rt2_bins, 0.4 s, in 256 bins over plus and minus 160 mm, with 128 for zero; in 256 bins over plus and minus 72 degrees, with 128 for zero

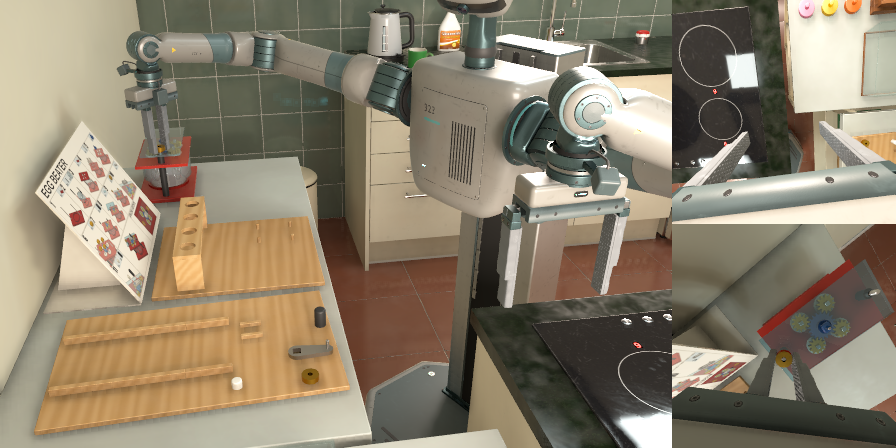R 497 -681 155, 0 0 -100, -96 -28 0, 29. L 413 473 264, 0 0 -100, 91 -42 0, 128. Base. Camera 1086 889 743, -53 -72 -46, -80 60 -1

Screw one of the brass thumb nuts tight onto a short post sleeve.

0 128 128 128 128 128 48 214 128 128 128 128 128 128 0 128 128 128
